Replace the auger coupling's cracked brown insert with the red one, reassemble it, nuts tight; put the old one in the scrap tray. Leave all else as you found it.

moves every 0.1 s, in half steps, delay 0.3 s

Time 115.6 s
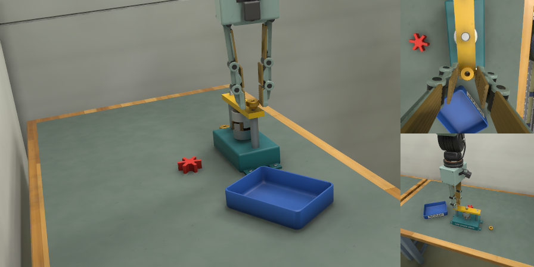C520 R520582534500600500600500496034e601414559

R500500500500584500500
R500500500500584500500
R500500500501584498500
R500500500501584498483
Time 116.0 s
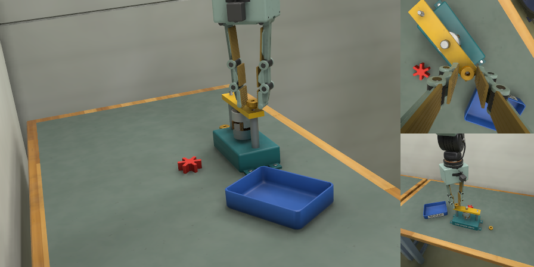C520 R520582534500600500580500440034e601414559

R500500500500562500500
hold
R500500500
hold
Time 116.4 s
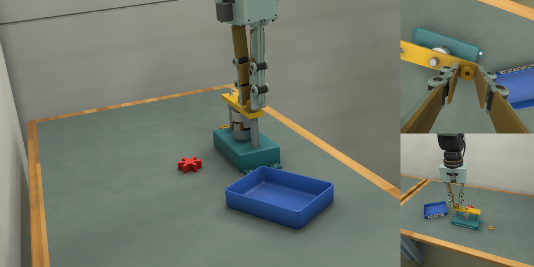C520 R520582534500600500536500407027e601414559

R500500500500476500500
R500498500500442500500
R500498500500420500500
R500498500500416500500
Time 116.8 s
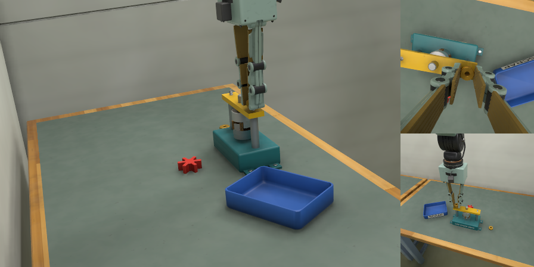C520 R520582534500600500539500408027e601414559

R500498500500416500500
R500498500500416500500
R500498500500416500500
R500496500500416500500
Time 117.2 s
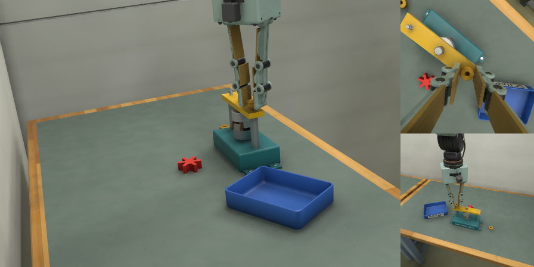C520 R520582534500600500583500445027e601414559

R500496500500414500500
R500496500500414500500
R500496500500416500500
R500496500500416500500
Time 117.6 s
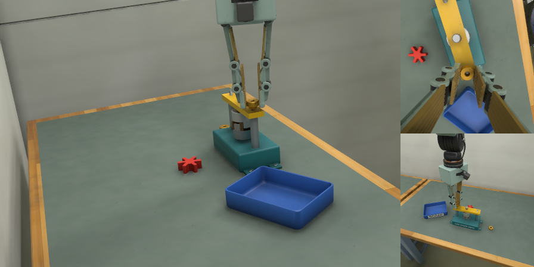C520 R520582534500600500600500502027e601414559

R500496500500416500500
R500496500500416500500
R500496500500416500500
R500494500500414500500
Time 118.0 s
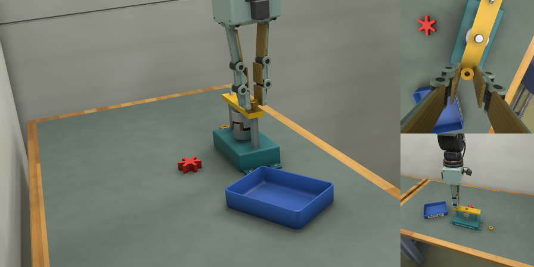C520 R520582534500600500581500559027e601414559

R500494500500414500500
R500500500500416500500
R500502500500418500500
R500500500500444500500
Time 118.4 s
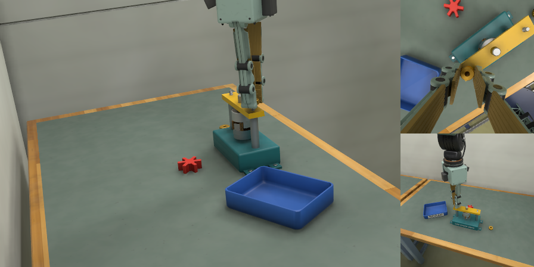C520 R520581534500600500532500595027e601414559

R500498500500476500500
hold
hold
R503478499
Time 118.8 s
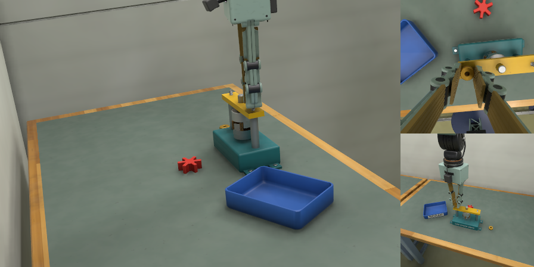C520 R520581534500600500492500600027e601414559

R506458496500502500500
R527464483500508500500
R546496467500518500500
R561534456500528500500
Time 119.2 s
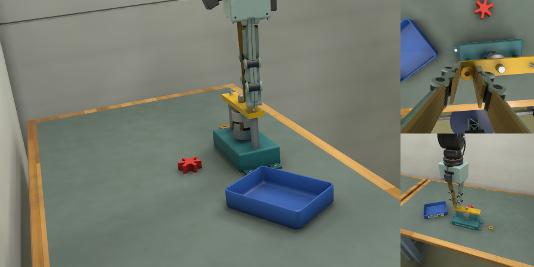C520 R521577534500600500493500600027e603412560

R566558451500534500500
R562576454501538498500
R556586460499540497500
R545592469498540499500
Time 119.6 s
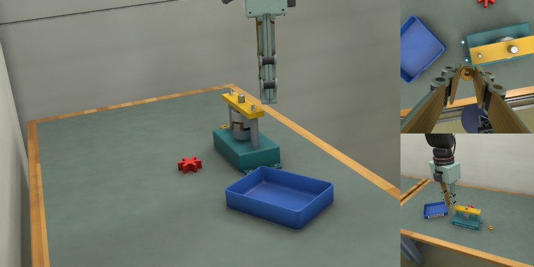C520 R532581526499600500511500599027e608410554

R536596476498538499500
R525596482498536499500
R515592489498534499500
R507570494498526499500
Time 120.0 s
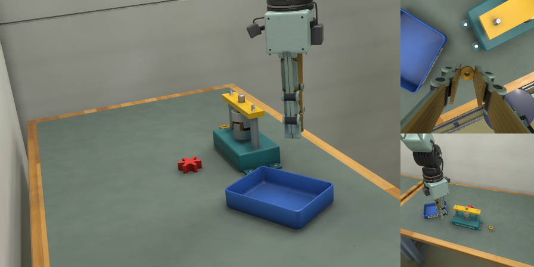C520 R542600519500600501538499592027e602417545

R503546499497518501515
R502520501
R502506501
R500502500500500500500
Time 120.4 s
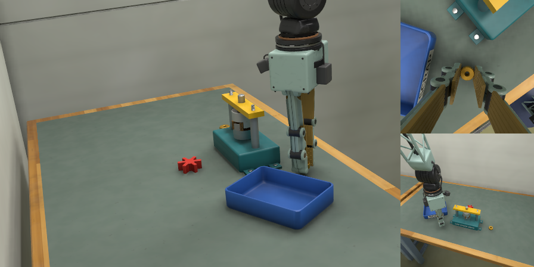C520 R544615517500600500555499583027e594427540

hold
hold
hold
hold
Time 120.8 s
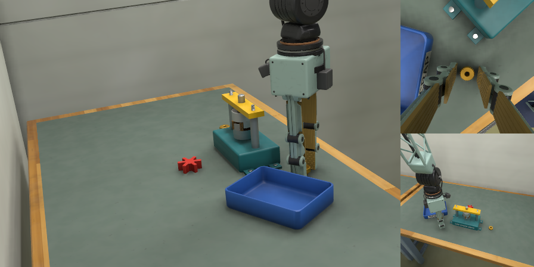C520 R544616517500600500556500583042e593427540

R500474500500508500500
R500444500500516500510
R496410505500522500500
R492398510500528500500
R479394524501530498500
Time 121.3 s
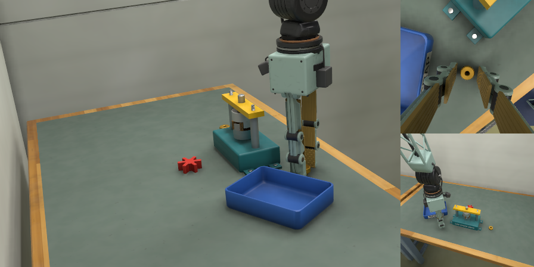C520 R544611517500600500561500579043e597423542

R469398537501532498500
R453410552501532498500
R448420563501532498500
R438436572501530498500
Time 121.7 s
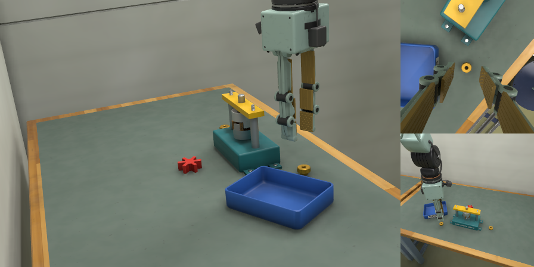C520 R540590522499600500576501565052e607412550

R432452580501532498500
R428472585502532501500
R428494585502530501500
R441528569502524501500
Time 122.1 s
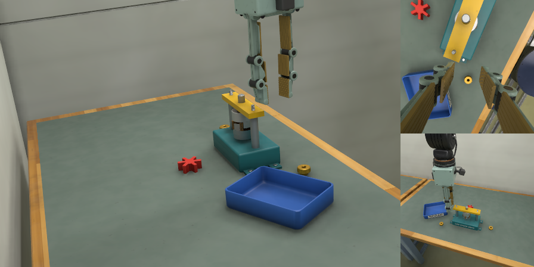C520 R528576535500600499588500547052e608408561

R459556548504516502500
R480564522504508502500
R492552508
R499528502
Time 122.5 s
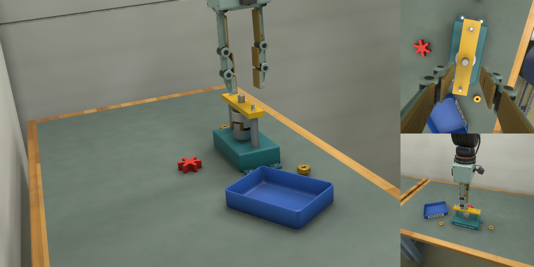C520 R516580550501600499595499531052e599414568

hold
R500500500501500503500
R500502500501500503474
hold
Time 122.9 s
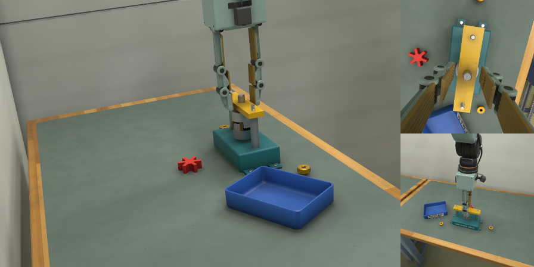C520 R515586550501600500595499530052e595417568

R500500500500500500500
hold
R500500500
hold
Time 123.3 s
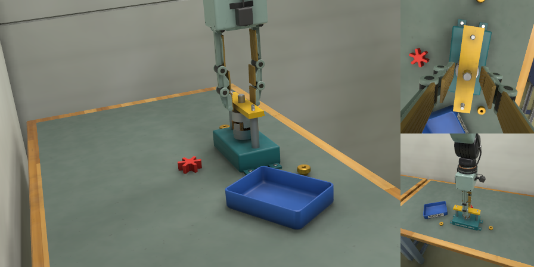C520 R515587550500600500596500530042e596417567

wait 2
R500478500
R500456500
R502436501
R501436507
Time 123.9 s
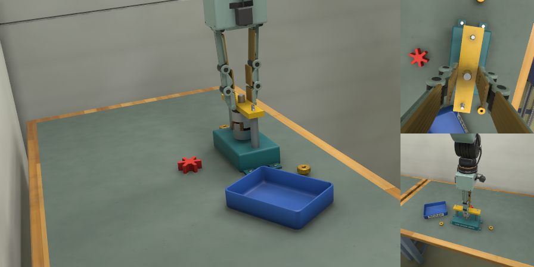C520 R515586550500600500596500530035e596416568

R508452532
R514476560
R520508586
R524532599
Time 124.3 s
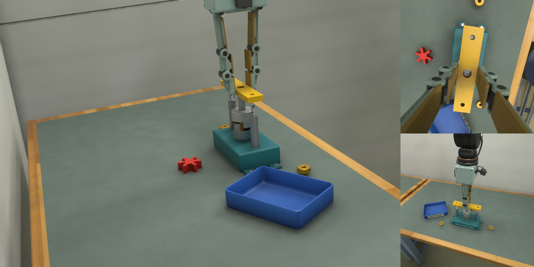C520 R516574551499600500596500530035e603410570

R524550599
R524562594
R520572586
R520580578
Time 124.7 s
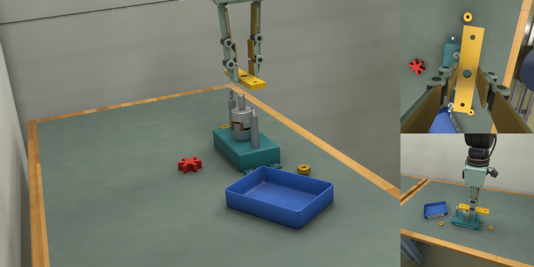C520 R520577569500600499596501530035e603409580

R516590565
R515598554
R507602535
R505594519
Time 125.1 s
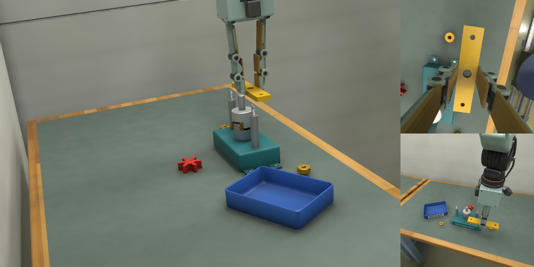C520 R524592586500600499596500530035e595415589

R503572508
R502548501502500501516
R501522498
hold
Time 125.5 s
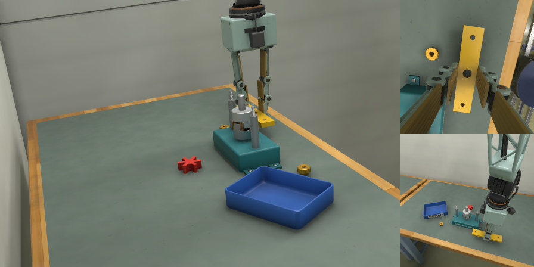C520 R526612593500600499596500529035e583426592

hold
hold
hold
hold
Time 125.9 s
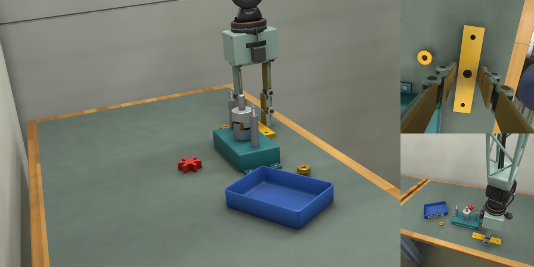C520 R526617593500600500596500529052e582428592

hold
R500474500
R498444499500500500514
R498412495
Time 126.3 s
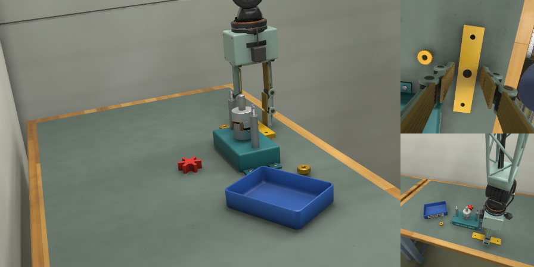C520 R526617593500600500596500529052e581428592

R496400488
R494396474
R489398459
R485408442
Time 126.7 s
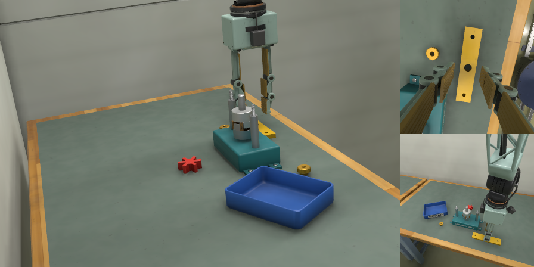C520 R526602592499600500596500529063e591418591

R483414430
R482426419
R477440410
R476458401
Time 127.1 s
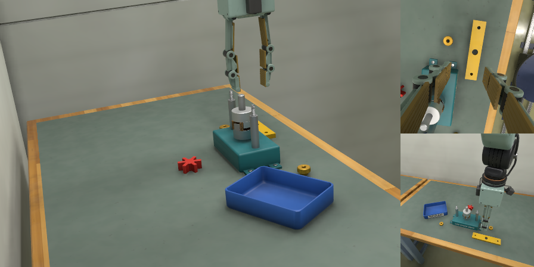C520 R523582581499600500596500529066e603409585

R475478399
R476518406
R478552422
R487578449
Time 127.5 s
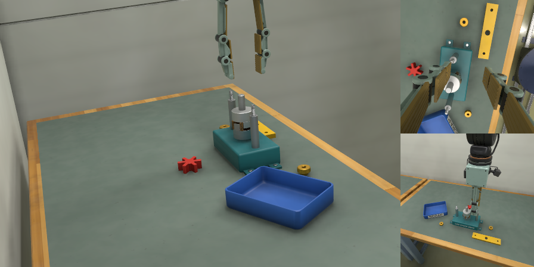C520 R518572562500600501596500529066e605408575

R495582476
R500570494
R498552499
R500528500
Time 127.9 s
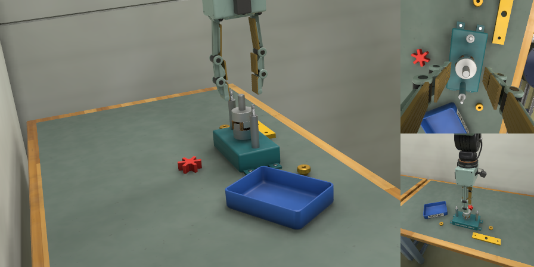C520 R516585551501600501596499529066e596416567

hold
R502500501
R500500500499500502474
hold
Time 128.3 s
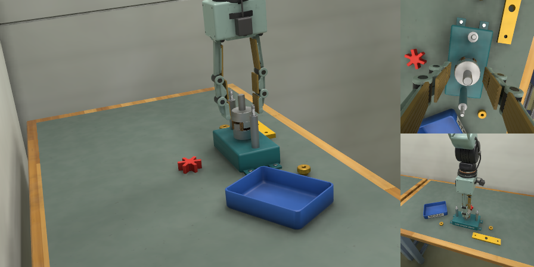C520 R515592550500600500596499529066e593420567

hold
R500500500
hold
hold
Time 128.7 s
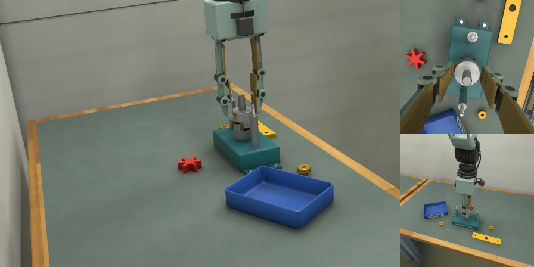C520 R515592550500600500596500529049e593419567

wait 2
R500486500
R500472500
R500458500
R501454503
R507448503
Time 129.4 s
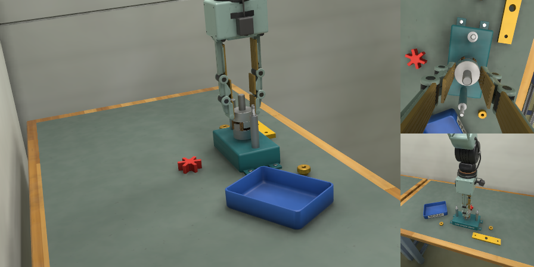C520 R516591550500600500596500529049e594418567

R519452506
R547480513
R571514521501500498500
R584542526
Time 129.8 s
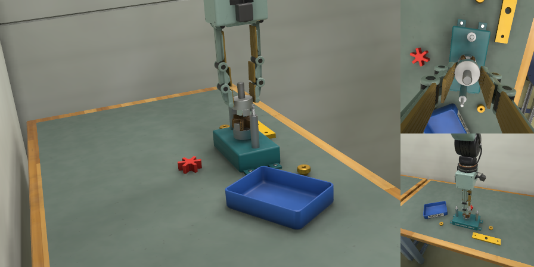C520 R516582551499600500596501529049e600413568

R584560526
R577576523
R567582521
R550586516
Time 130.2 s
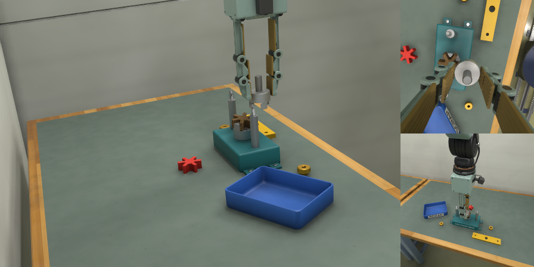C520 R531586555498600500596502529049e604409570

R533584509
R516564504
R506544502501500498517
R502520501500500500500
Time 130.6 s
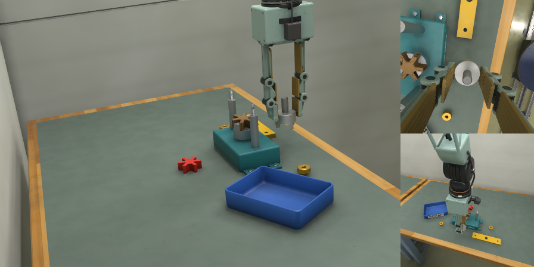C520 R543603559499600500596501529049e597415569

hold
hold
hold
hold
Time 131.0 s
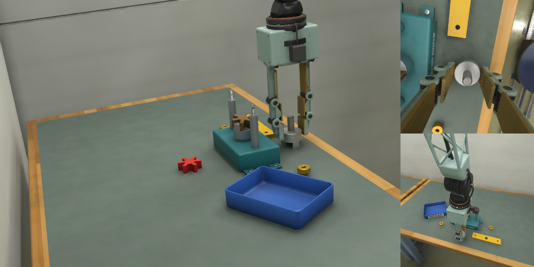C520 R544611559500600500596500529062e593419569

R500478500
R500456500
R496432498500500500503
R486428496500500500503
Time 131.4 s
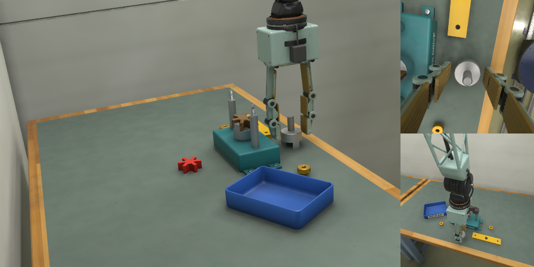C520 R544611559500600500596500529066e594418569

R463428489501500498503
R440434482
R421450476
R414462473
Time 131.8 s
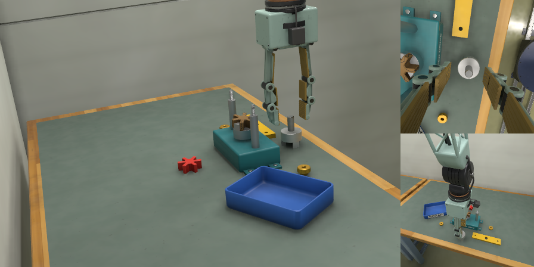C520 R543597559499600500596501529069e603411570

R410478471
R414494473
R437514480
R463526489
